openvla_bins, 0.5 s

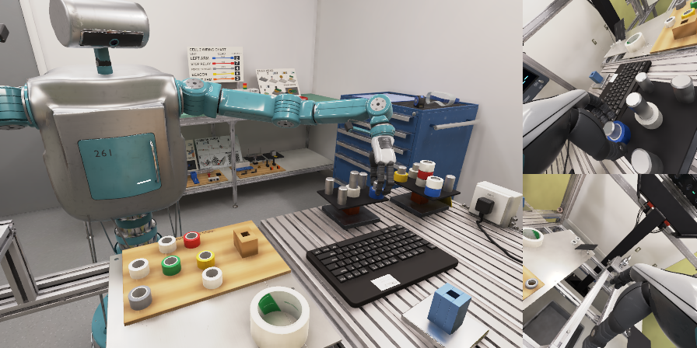R -435 -46 412, 0 92 38, 43 34 -84, 96, tips 15 -12 123, 21 106 124, 4 106 125. L 325 33 830, 0 93 38, 1 -38 93, 48, tips 15 -15 125, 24 -78 125, 6 -78 125. Camera 453, 0 -92 -38

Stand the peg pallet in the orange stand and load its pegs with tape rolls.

128 128 128 128 128 128 255 128 128 128 128 128 128 128 128 128 81 94 81 129 131 130 127 128 128 128 128 128 128 129 128 128
